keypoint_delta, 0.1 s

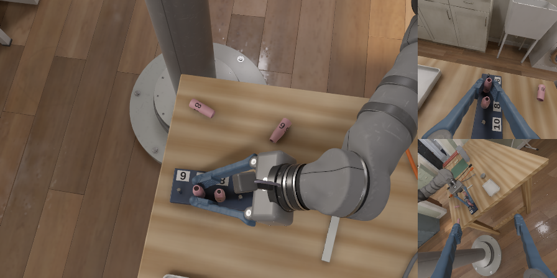R -367 510 95, 74 66 -15, -48 36 -80, 124. L -54 691 138, -79 61 10, 13 1 99, 16. Camera 734, -6 95 31, 100 6 0

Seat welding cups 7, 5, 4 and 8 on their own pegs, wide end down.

R500500500 L499506501500501492502501506
